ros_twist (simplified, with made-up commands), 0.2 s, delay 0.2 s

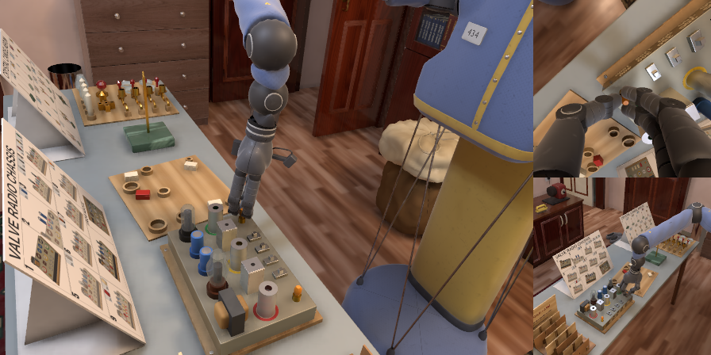R 762 -34 87, 15 0 -99, 65 76 10, 0, tips 0 -12 176, 15 8 176, -15 9 177. Base. Camera 1089 617 651, -42 -72 -55, -89 46 8

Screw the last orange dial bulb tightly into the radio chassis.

twist: {linear: {x: 0.001, y: 0.007, z: -0.005}, angular: {x: 0.20, y: -0.03, z: -1.40}}
gripper: {position: 0.000}
thumb: {thumb_x: 0.000, thumb_y: 0.000, thumb_z: 0.000}
index: {index_x: 0.000, index_y: 0.000, index_z: 0.000}
middle: {middle_x: 0.000, middle_y: 0.000, middle_z: 0.000}
cmd_vel: {linear: {x: 0.000, y: 0.000}, angular: {z: 0.00}}
